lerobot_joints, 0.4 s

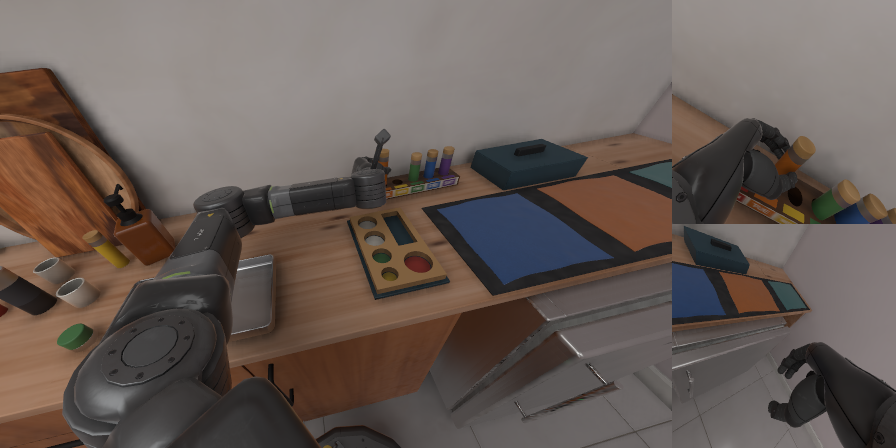R joints 133 68 -90 109 -93 90 -135, 470 -330 221, 0 0 -100, 100 -9 0, 42, tips 15 18 124, 23 75 126, 7 75 125, -10 40 66, -22 39 60. L joints 79 60 -73 107 10 -83 159, 638 394 96, 92 -4 -39, -5 -100 -2, 24, tips 14 -26 124, 24 -65 125, 6 -65 125, -10 -43 56, -22 -41 51. Torso joints 204. Base. Head 43 36. Camera 124 60 415, 51 56 -66, 68 -73 -9
{"right_j1.pos": 133.0, "right_j2.pos": 67.7, "right_j3.pos": -90.2, "right_j4.pos": 108.5, "right_j5.pos": -93.3, "right_j6.pos": 90.4, "right_j7.pos": -135.0, "right_grip.pos": 43, "right_thumb_x.pos": 15.2, "right_thumb_y.pos": 18.1, "right_thumb_z.pos": 124.5, "right_index_x.pos": 23.4, "right_index_y.pos": 74.8, "right_index_z.pos": 125.7, "right_middle_x.pos": 6.7, "right_middle_y.pos": 74.8, "right_middle_z.pos": 125.3, "right_ring_x.pos": -9.9, "right_ring_y.pos": 40.1, "right_ring_z.pos": 65.8, "right_little_x.pos": -21.5, "right_little_y.pos": 38.7, "right_little_z.pos": 59.6, "left_j1.pos": 79.0, "left_j2.pos": 60.4, "left_j3.pos": -72.8, "left_j4.pos": 107.1, "left_j5.pos": 9.9, "left_j6.pos": -83.1, "left_j7.pos": 159.0, "left_grip.pos": 26, "left_thumb_x.pos": 14.4, "left_thumb_y.pos": -25.9, "left_thumb_z.pos": 124.4, "left_index_x.pos": 23.9, "left_index_y.pos": -65.3, "left_index_z.pos": 125.1, "left_middle_x.pos": 6.4, "left_middle_y.pos": -65.5, "left_middle_z.pos": 125.1, "left_ring_x.pos": -10.2, "left_ring_y.pos": -42.6, "left_ring_z.pos": 55.9, "left_little_x.pos": -21.8, "left_little_y.pos": -41.4, "left_little_z.pos": 51.2, "t1.pos": 203.7, "forward.pos": 0.0, "left.pos": 0.0, "turn_left.pos": 0.0, "pan.pos": 43.1, "tilt.pos": 35.5}

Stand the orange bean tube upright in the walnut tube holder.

{"right_j1.pos": 133.0, "right_j2.pos": 67.7, "right_j3.pos": -90.2, "right_j4.pos": 108.5, "right_j5.pos": -93.3, "right_j6.pos": 90.4, "right_j7.pos": -135.0, "right_grip.pos": 43, "right_thumb_x.pos": 15.3, "right_thumb_y.pos": 18.2, "right_thumb_z.pos": 124.5, "right_index_x.pos": 23.4, "right_index_y.pos": 74.9, "right_index_z.pos": 125.7, "right_middle_x.pos": 6.7, "right_middle_y.pos": 74.9, "right_middle_z.pos": 125.2, "right_ring_x.pos": -10.0, "right_ring_y.pos": 40.0, "right_ring_z.pos": 65.7, "right_little_x.pos": -21.3, "right_little_y.pos": 38.7, "right_little_z.pos": 59.7, "left_j1.pos": 78.1, "left_j2.pos": 60.4, "left_j3.pos": -73.0, "left_j4.pos": 107.3, "left_j5.pos": 9.1, "left_j6.pos": -83.0, "left_j7.pos": 159.8, "left_grip.pos": 10, "left_thumb_x.pos": 15.9, "left_thumb_y.pos": -43.5, "left_thumb_z.pos": 120.0, "left_index_x.pos": 22.6, "left_index_y.pos": -56.1, "left_index_z.pos": 122.4, "left_middle_x.pos": 5.5, "left_middle_y.pos": -56.0, "left_middle_z.pos": 121.2, "left_ring_x.pos": -10.7, "left_ring_y.pos": -42.1, "left_ring_z.pos": 56.3, "left_little_x.pos": -21.0, "left_little_y.pos": -40.6, "left_little_z.pos": 52.1, "t1.pos": 203.7, "forward.pos": 0.0, "left.pos": 0.0, "turn_left.pos": 0.0, "pan.pos": 43.0, "tilt.pos": 35.5}
